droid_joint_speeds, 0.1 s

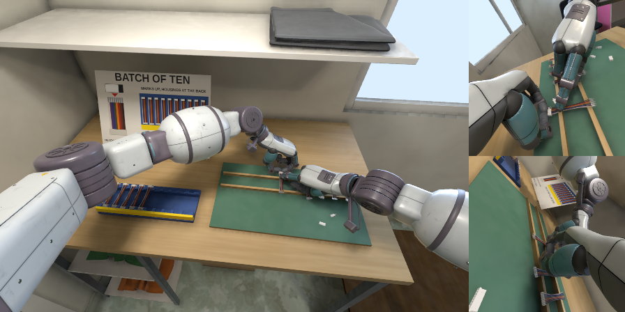R joints 53 65 -54 117 36 -27 2, 658 -238 17, 45 -2 -89, 55 80 26, 0, tips 44 96 117, 40 137 149, 8 49 80. L joints 90 16 -82 72 97 -52 -37, 729 -168 6, -13 -8 -99, -13 99 -6, 0, tips 23 -49 132, 28 -66 134, 9 -55 82. Torso joints 468. Base. Head 0 46. Camera 200 1 630, 70 0 -71, 0 -100 0

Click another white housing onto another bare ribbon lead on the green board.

[0.01, 0.00, -0.01, -0.01, 0.01, 0.00, 0.00, 1.00, 0.000, 0.000, 0.000, -0.007, 0.001, 0.012, 0.000, 0.000, 0.000, 0.02, -0.12, 0.07, -0.23, 0.17, -0.20, -0.21, 0.93, 0.007, 0.013, 0.009, 0.001, -0.013, 0.006, 0.000, -0.013, 0.026, 0.000, 0.000, 0.000, 0.00, 0.00, 0.00]
